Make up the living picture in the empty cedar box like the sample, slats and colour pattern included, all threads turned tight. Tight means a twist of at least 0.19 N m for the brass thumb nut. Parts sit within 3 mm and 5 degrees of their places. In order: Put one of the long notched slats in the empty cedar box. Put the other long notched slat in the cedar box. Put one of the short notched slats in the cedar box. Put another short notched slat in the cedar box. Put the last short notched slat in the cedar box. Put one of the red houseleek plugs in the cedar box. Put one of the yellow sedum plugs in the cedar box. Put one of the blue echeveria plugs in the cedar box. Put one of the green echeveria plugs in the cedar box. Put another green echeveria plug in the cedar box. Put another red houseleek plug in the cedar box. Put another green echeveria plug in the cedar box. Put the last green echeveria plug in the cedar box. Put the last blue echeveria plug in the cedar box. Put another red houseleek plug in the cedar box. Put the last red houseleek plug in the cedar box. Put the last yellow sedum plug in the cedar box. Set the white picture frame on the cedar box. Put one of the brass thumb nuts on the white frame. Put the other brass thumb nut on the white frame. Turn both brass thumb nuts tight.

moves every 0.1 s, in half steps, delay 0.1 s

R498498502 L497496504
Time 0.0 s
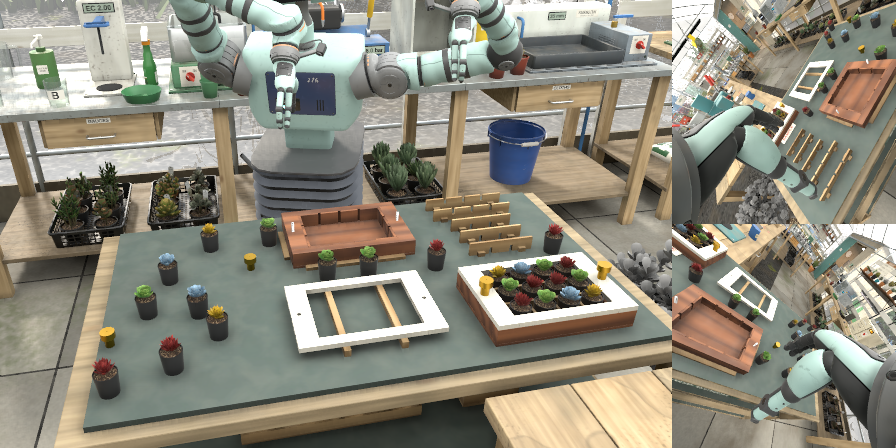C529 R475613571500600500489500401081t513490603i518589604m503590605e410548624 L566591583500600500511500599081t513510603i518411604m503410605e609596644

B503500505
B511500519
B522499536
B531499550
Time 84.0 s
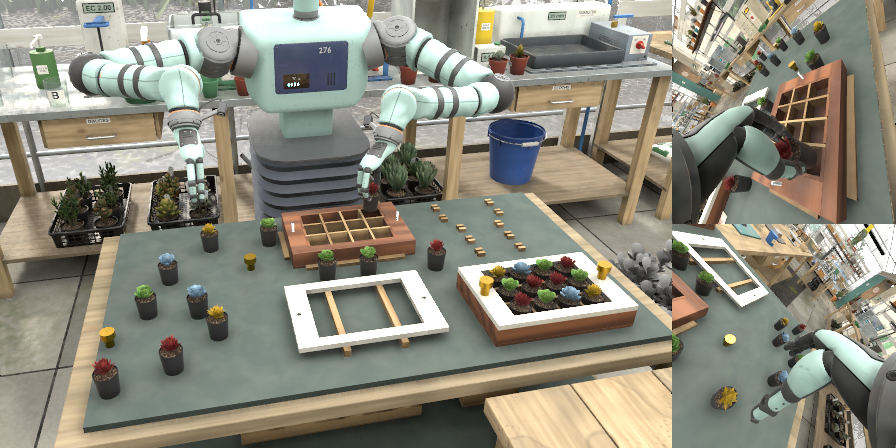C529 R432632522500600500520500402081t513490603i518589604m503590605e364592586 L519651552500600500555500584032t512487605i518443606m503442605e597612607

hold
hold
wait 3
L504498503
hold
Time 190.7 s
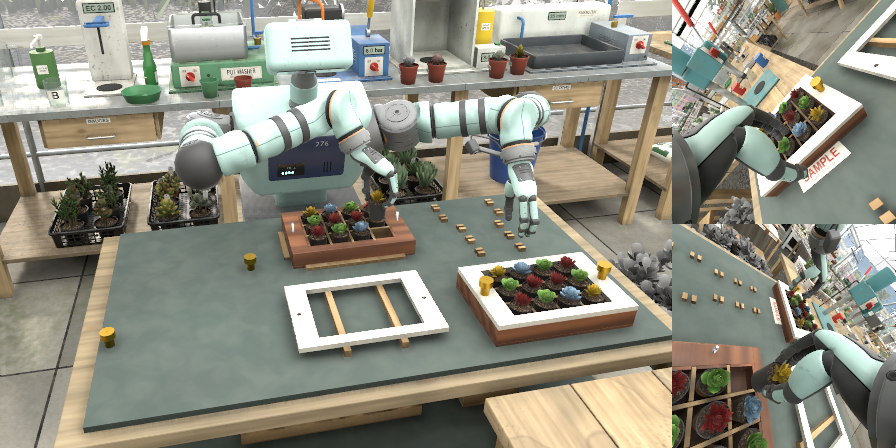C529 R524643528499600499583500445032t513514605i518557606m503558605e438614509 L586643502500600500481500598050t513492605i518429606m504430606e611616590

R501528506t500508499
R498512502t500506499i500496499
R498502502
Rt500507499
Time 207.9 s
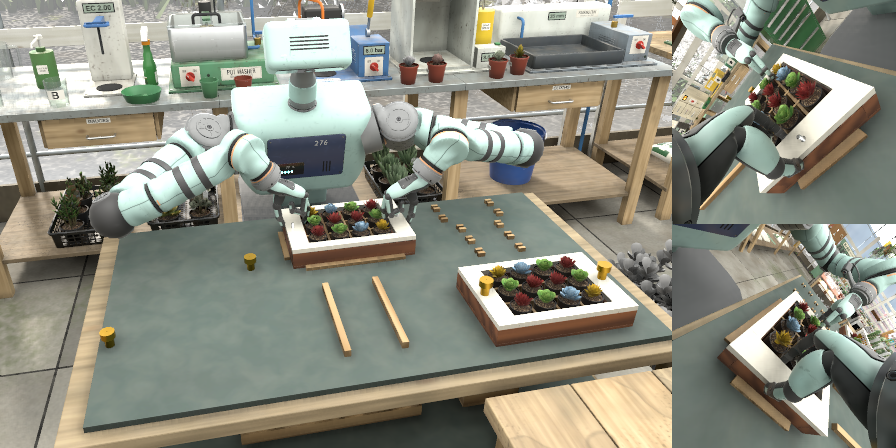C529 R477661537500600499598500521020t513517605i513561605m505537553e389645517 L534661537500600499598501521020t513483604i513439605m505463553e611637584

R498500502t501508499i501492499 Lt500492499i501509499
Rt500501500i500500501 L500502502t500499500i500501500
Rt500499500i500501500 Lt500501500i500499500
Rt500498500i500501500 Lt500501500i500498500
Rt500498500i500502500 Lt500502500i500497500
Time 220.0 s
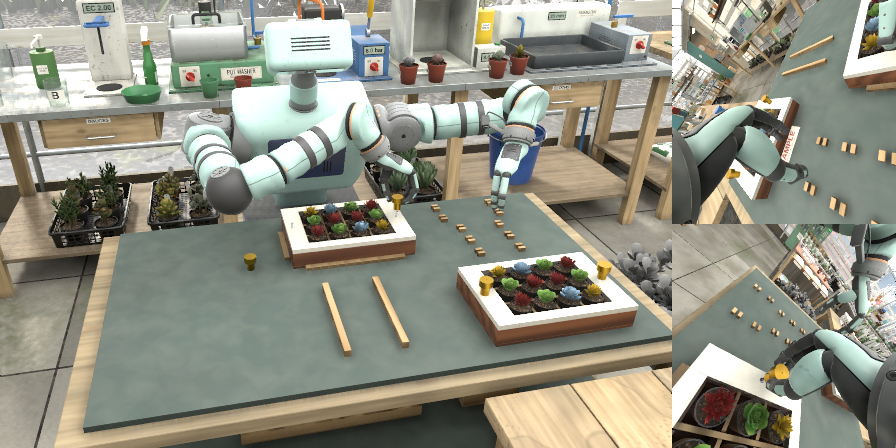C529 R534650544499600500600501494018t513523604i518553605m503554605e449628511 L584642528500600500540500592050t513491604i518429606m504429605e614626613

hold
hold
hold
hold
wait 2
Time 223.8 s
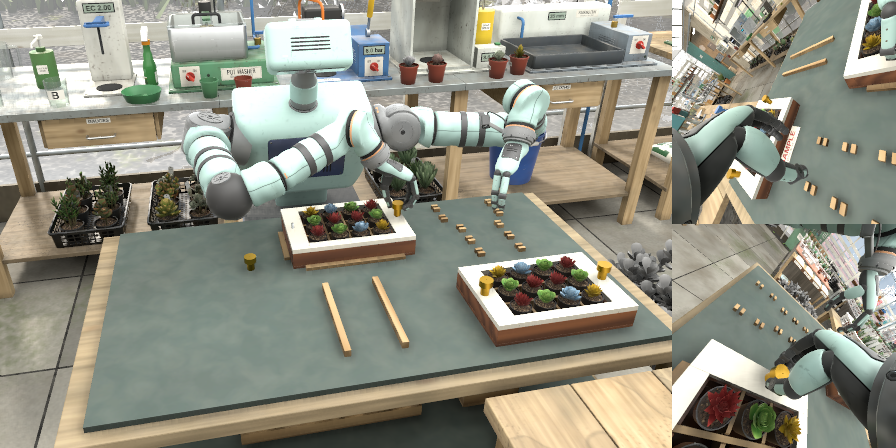C529 R534654544500600500600500495018t514523604i517553605m504554605e449631511 L584642528500600500540500592050t513492604i518429606m504429605e615635608

L496496501
hold
hold
Rt500509498 L494496497500492500500
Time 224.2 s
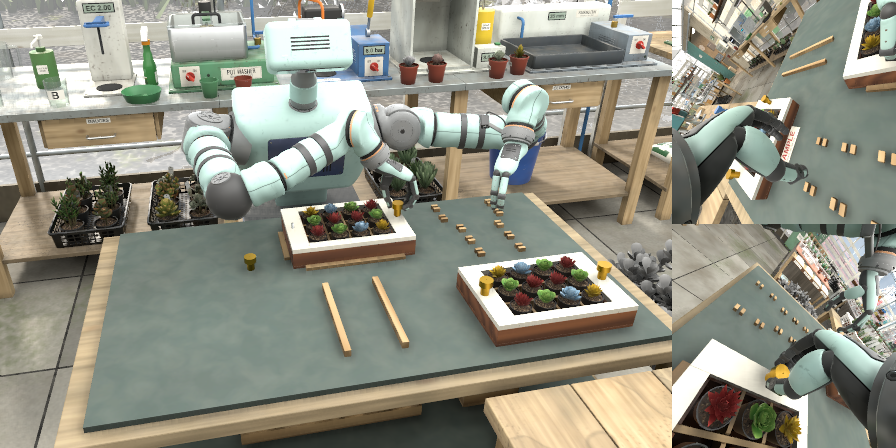C529 R534654544500600500600500494018t514523604i517553605m504554605e448631511 L584642528500600500540500592050t513492604i518429606m504429605e615637607

R496500501t500504499i500498499m500498499 L488496490500484500500
Rt500499500i500501500m500501500 L477496481498472500500
Ri500501500m500501500 L469496472498458500500
Rt500498500i500502500m500502500 L464496467500452500500e496430481
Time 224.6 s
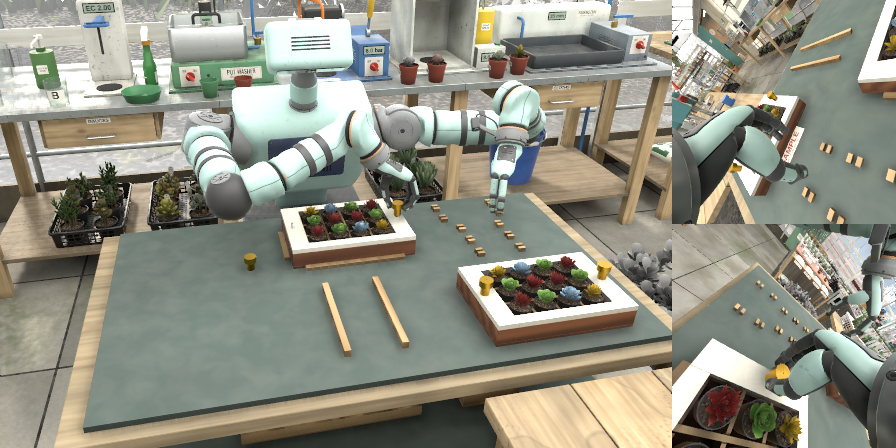C529 R534654544500600500600500495020t514522604i517554605m504555606e448631511 L581643524500600500524500597050t513492604i518429606m504429605e615633606

Rt500498500i500502500m500502500 L463496469500450500500e492440466
R498496500t500495500i500505500m500505500 L471496472498456500500
R500490502t500493500i500510500m500508500 L476494477498464500500
R498476502t499495500i500508500m500506500e504494499 L481496484498476500500
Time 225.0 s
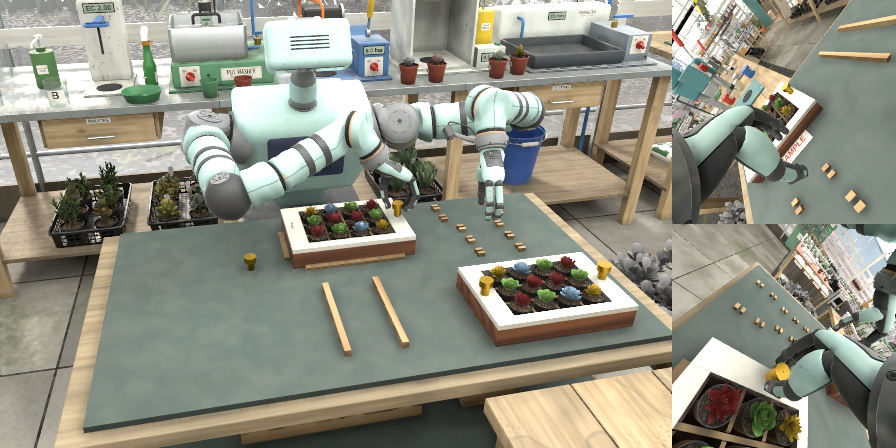C529 R534654544500600500600500494028t514519604i517558606m504559606e448631511 L575642517500600501489499599050t513492604i518429606m504429605e613620600

R490462498498504500500i500504500 L487496491498486500500
R465454481498516500500 L493496497498494500500
R434454463500528500500i500499500
R412470449500536500500
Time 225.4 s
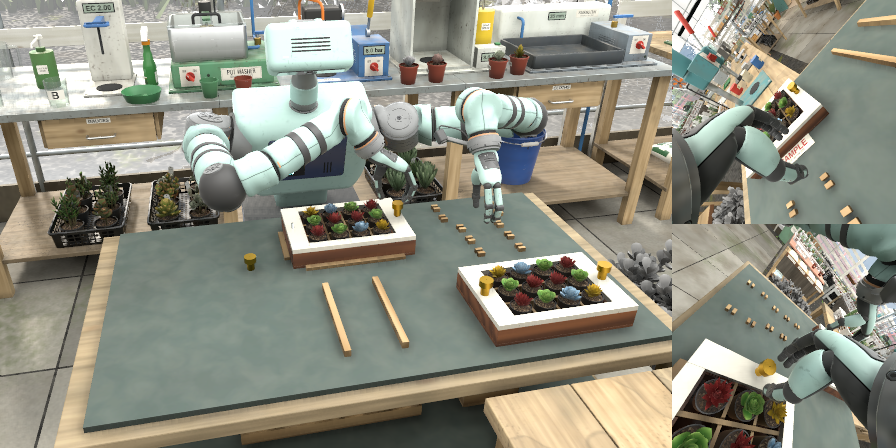C529 R529646540500600500599500486037t513515604i517564606m504564606e446626510 L573642515500600500480500598050t513492604i518429606m504429605e613621593

R401486442500542500500e398482489
R398494438500544500500
R398496438502544500500
R397496440502546502500
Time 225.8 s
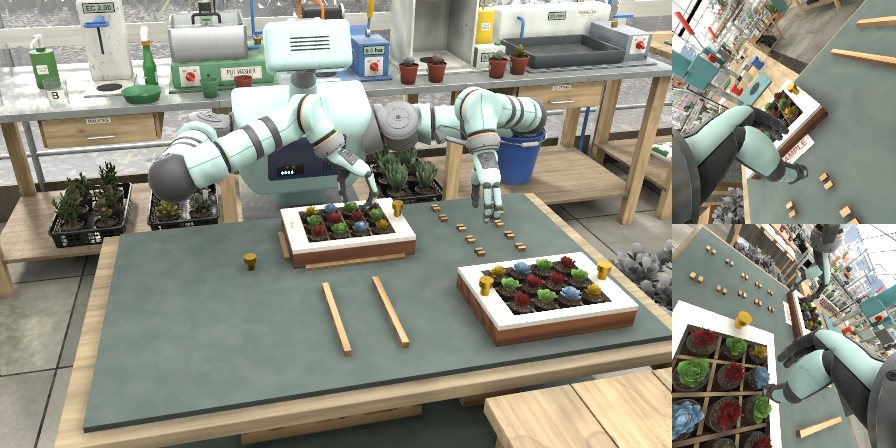C529 R508643527501600500590499456037t513515604i517564606m504564606e424620507 L572642515500600500480500598050t513492604i518429606m504429605e613621593

R398496440500546502500
R396496439500544502500e401494528
R396496437500544502500
R398496438500546502500
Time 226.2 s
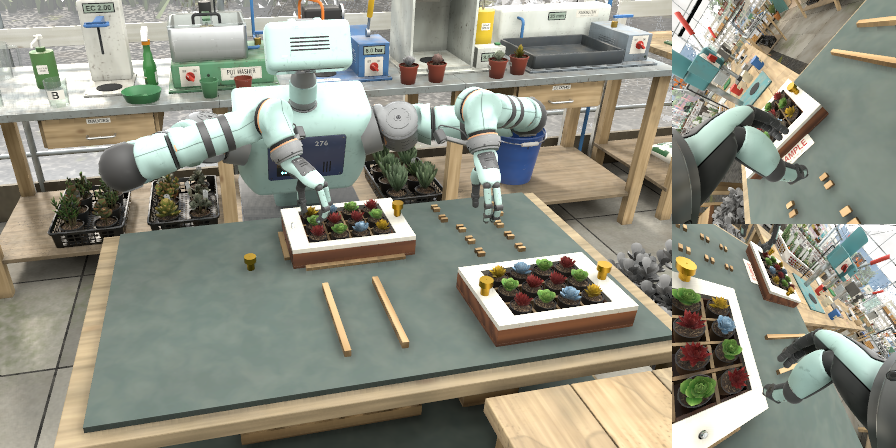C529 R486643513501600500570500429037t513515604i517564606m504564606e401616512 L572642515500600500480500598050t513492604i518429606m504429605e613621593

R398496438500546502500
R398496440500544502500
R399496440500544502500
R409496446500540502500
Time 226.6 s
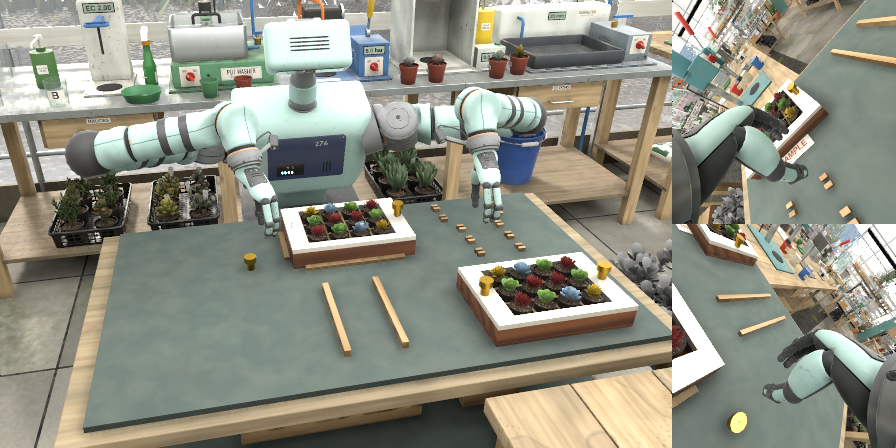C529 R467643501500600500546500411037t513515604i517564606m504564606e382614522 L572642515500600500480500598050t513492604i518429606m504429605e613621593

R423498455500534502500
R447498467500524502500
R469496482500514500500
R485496493498506500500
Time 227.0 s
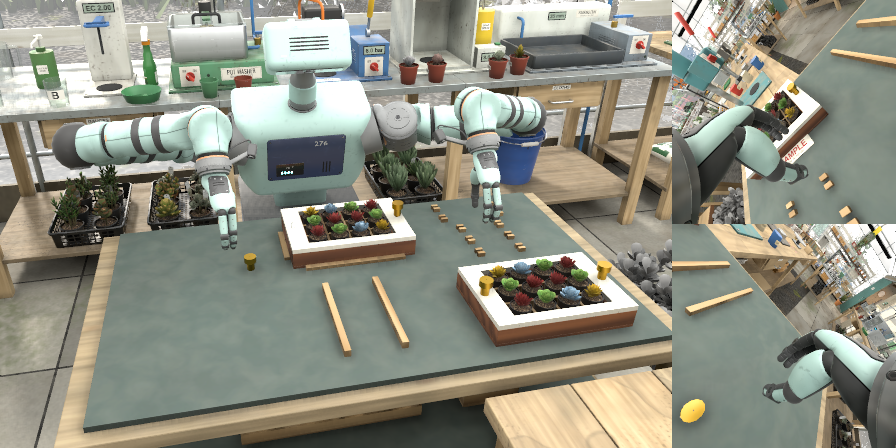C529 R450642490500600501522501402037t513515604i517564606m504564606e373612529 L572642515500600500480500598050t513492604i518429606m504429605e613621593

hold
hold
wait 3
R502498502
hold
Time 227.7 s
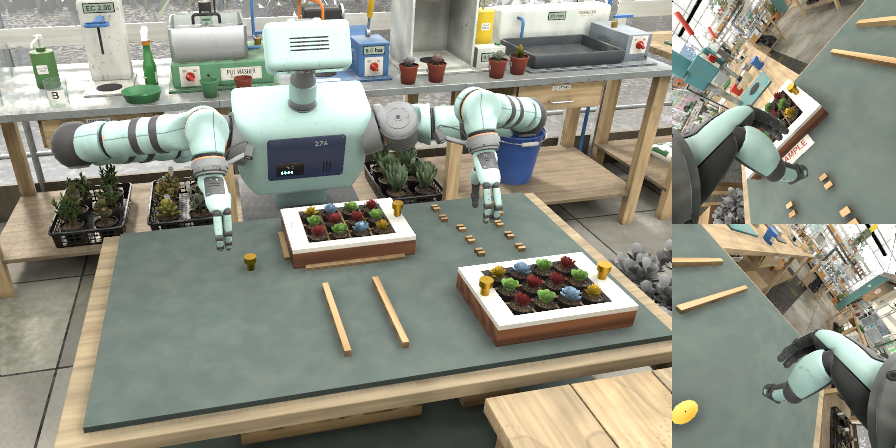C529 R449642489500600500521500402037t513515604i517564606m504564606e372612530 L572642515500600500480500598050t513492604i518429606m504429605e613621593

hold
hold
R500498502 L499498504
hold
R500498502e503500496 L500498502e498498498
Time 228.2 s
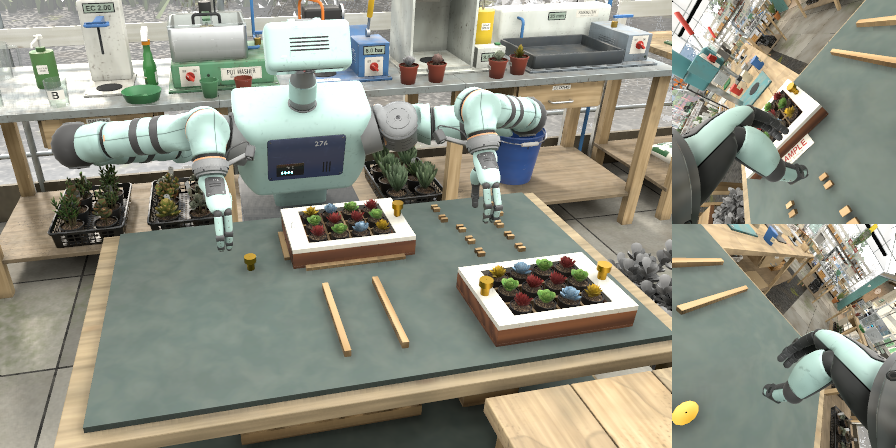C529 R449642489500600500521500402037t513515604i517564606m504564606e372612530 L572642515500600500480500598050t513492604i518429606m504429605e613621593

Re502496498 Le498494500
R500498502e502490500 L500498502e498494502
Re502488502 Le498494502
R497500504e501484504 L500500502e496492501
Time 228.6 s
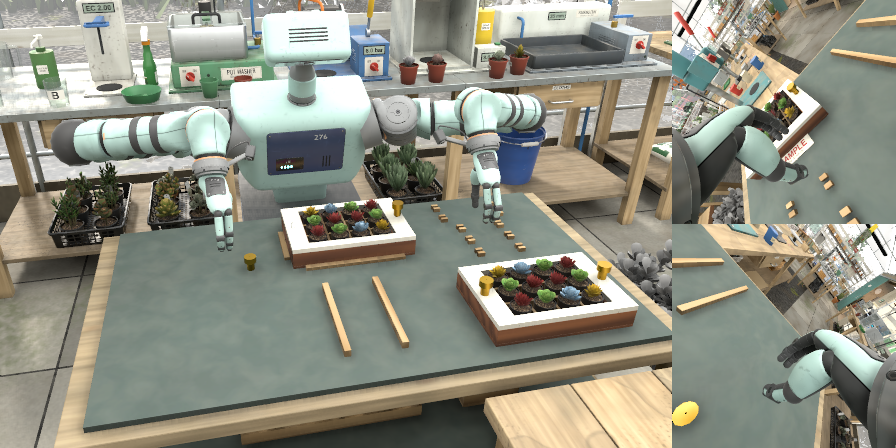C529 R449642489500600500521500402037t513515604i517564606m504564606e372611531 L572642515500600500480500598050t513492604i518429606m504429605e613619594

Re503484505 Le496494499
Re503484505 Le496492501
Re503484505 Le495492503
R500498502500500500500e505482505 Le493490503
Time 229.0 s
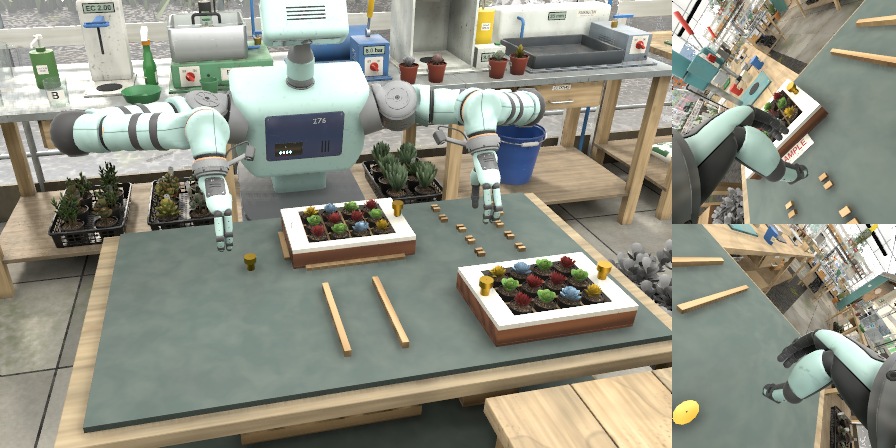C529 R449643489500600500521500402037t513515604i517564606m504564606e372607533 L572643515500600500480500598050t513492604i518429606m504429605e612617596

Re505482505 Le493490505
Re505482507 Le493490505
Re505482507 Le491490504
Re505482507 Le491490504
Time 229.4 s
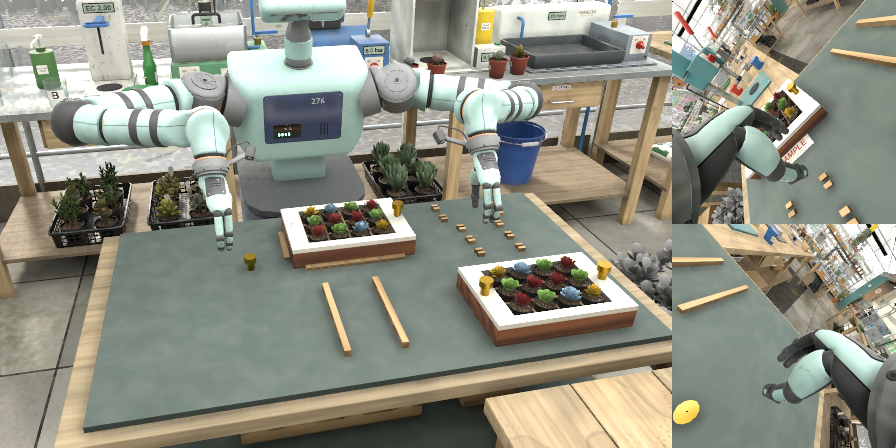C529 R449643489500600500520500402037t513515604i517564606m504564606e372602535 L572643515500600500480500598050t513492604i518429606m504429605e611613598

Re505484507 Le491490504
Re505486507 L499498504500500500500e491490504
Re505484507 Le491490506
R500496502e507484507 L500496502e489490506
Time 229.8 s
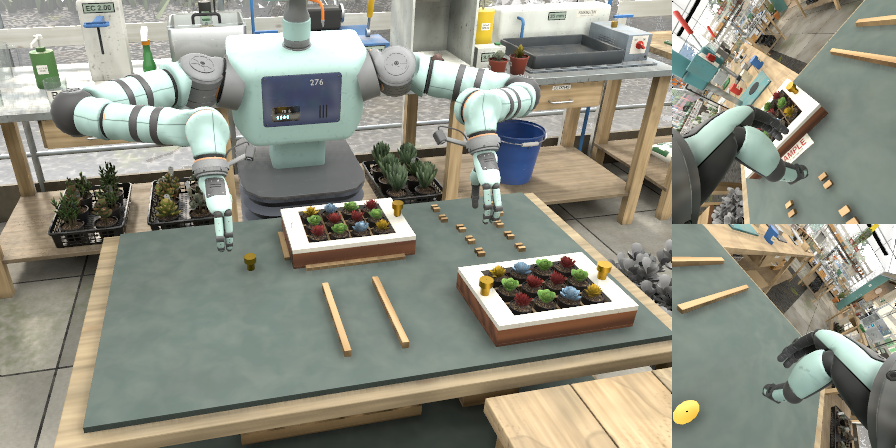C529 R449643489500600500521500402037t513515604i517564606m504564606e373598537 L572643515500600500480500598050t513492604i518429606m504429605e609610599

Re507482507 L498496502e487488506
Re507482507 Le487486506
Re507484507 Le489486506
Re507484507 L500496502e489488506
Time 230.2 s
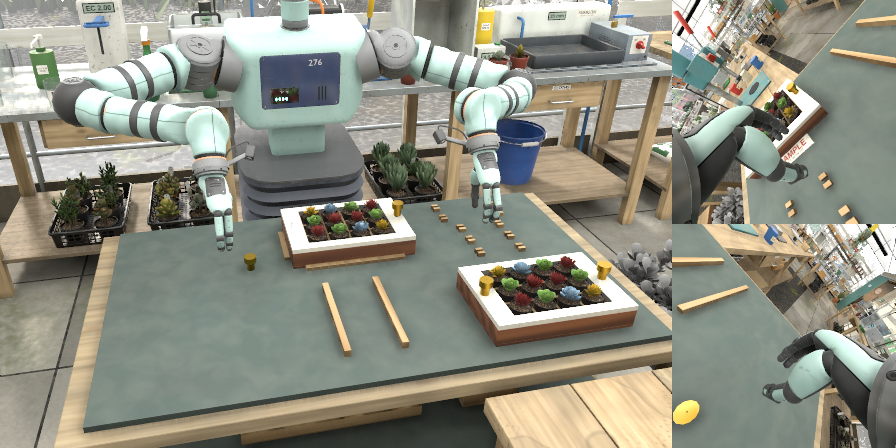C529 R449643489500600500521500402037t513515604i517564606m504564606e374593539 L572643515500600500480500598050t513492604i518429606m504429605e607607601

R500496502e507488505 Le491490504
Re505492505 Le493492503
R500496502e504494503 Le494496501
Re504494501 L500494502
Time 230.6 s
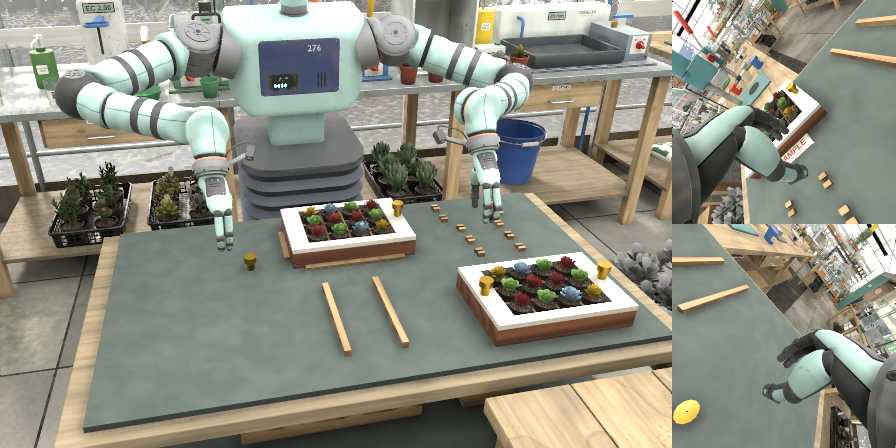C529 R449643489500600500521500402037t513515604i517564606m504564606e375590540 L572643515500600500480500598050t513492604i518429606m504429605e605604603

R498494502
hold
hold
R500494502
hold
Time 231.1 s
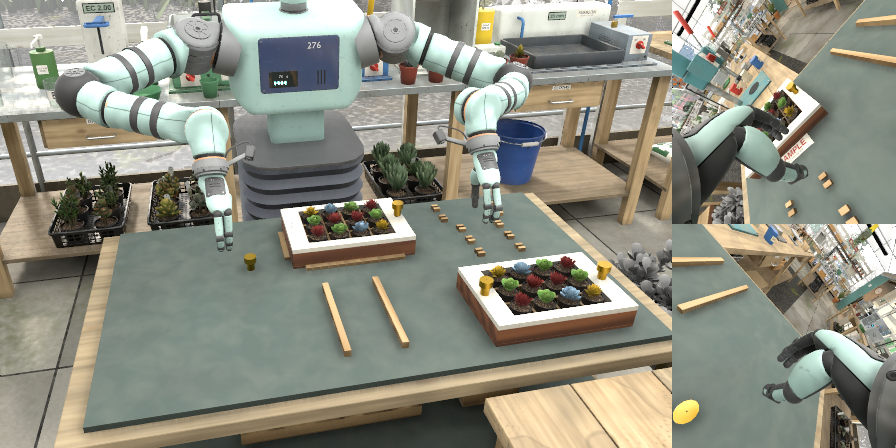C529 R449643489500600500521500402037t513515604i517564606m504564606e375589541 L572643515500600500480500598050t513492604i518429606m504429605e605604603

hold
B499501500
B492507500
B481517501
B472524502
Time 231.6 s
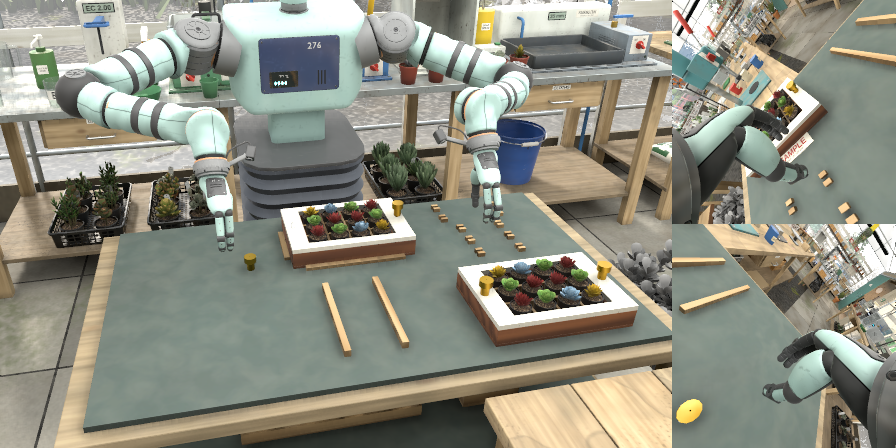C529 R450643491500600501521501402037t513515604i517564606m504564606e376589542 L573643517501600501480499598050t513492604i518429606m504429605e606604605

B470525502
B477520501
B489510501
hold
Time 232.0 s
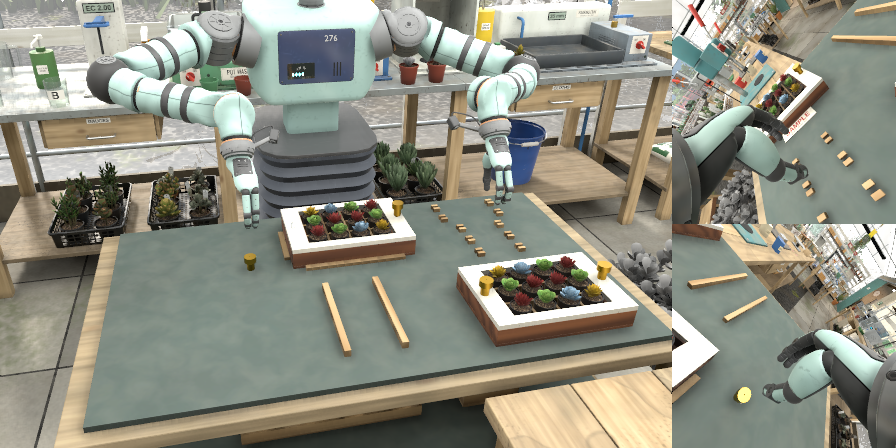C529 R460641508499600499521499402037t513515604i517564606m504564606e383589555 L583642534500600499479501598050t513492604i518429606m504429605e613603619

hold
hold
hold
hold
